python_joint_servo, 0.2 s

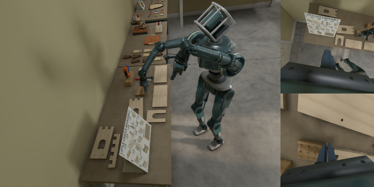R joints 83 39 -116 63 100 -60 23, 550 -328 77, 1 0 -100, 0 100 0, 6. L joints 137 27 -112 39 125 -101 -19, 565 274 653, 33 -22 -92, -56 -83 -1, 0. Torso joints 496. Base. Camera 985 1047 1386, -19 -71 -68, -90 41 -17
right.servo_j([1.444, 0.681, -2.024, 1.093, 1.737, -1.049, 0.395])
right.gripper.move(0.006)
left.servo_j([2.393, 0.466, -1.957, 0.679, 2.180, -1.757, -0.340])
left.gripper.move(0.000)
torso.move(0.496)
base.move(0.000, 0.000, 0.000)

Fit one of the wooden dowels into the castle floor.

right.servo_j([1.478, 0.729, -2.052, 1.328, 1.639, -1.024, 0.460])
right.gripper.move(0.000)
left.servo_j([2.393, 0.465, -1.957, 0.678, 2.180, -1.758, -0.340])
